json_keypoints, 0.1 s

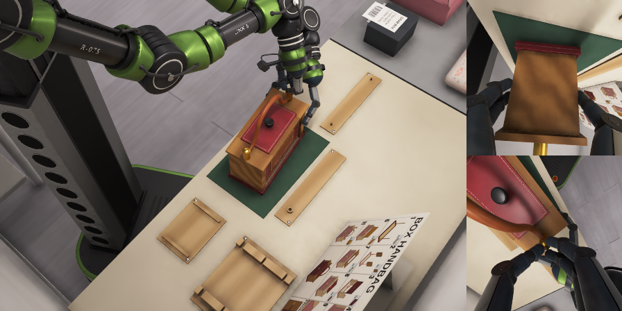R 456 179 978, 0 2 -100, -57 82 2, 0, tips 0 -8 145, 12 11 148, -12 8 147. L 455 182 871, -27 -76 -59, 94 -33 0, 95, tips 0 56 146, 12 -56 147, -12 -56 147. Base. Camera 551 -636 2039, -15 48 -86, 97 24 -4
{"right": {"points": [456.4, 176.1, 1097.9, 462.0, 170.8, 977.7, 450.4, 187.4, 978.1], "thumb": [0.0, -8.2, 145.1], "index": [11.5, 10.8, 147.7], "middle": [-11.5, 7.5, 146.7]}, "left": {"points": [487.9, 273.6, 941.3, 509.4, 162.8, 870.8, 401.1, 201.2, 871.1], "thumb": [0.0, 56.4, 145.9], "index": [11.5, -55.8, 146.6], "middle": [-11.5, -55.6, 147.3]}, "base": [0.0, 0.0, 0.000]}

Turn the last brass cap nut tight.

{"right": {"points": [454.5, 175.0, 1099.4, 455.2, 165.6, 979.4, 453.7, 185.8, 979.5], "thumb": [0.0, -9.7, 145.6], "index": [11.5, 6.1, 145.8], "middle": [-11.5, 4.9, 144.6]}, "left": {"points": [487.8, 273.4, 941.3, 502.2, 165.2, 870.8, 408.5, 198.4, 871.0], "thumb": [0.0, 42.5, 145.8], "index": [11.5, -45.4, 147.0], "middle": [-11.5, -45.3, 147.7]}, "base": [0.0, -0.2, 0.000]}
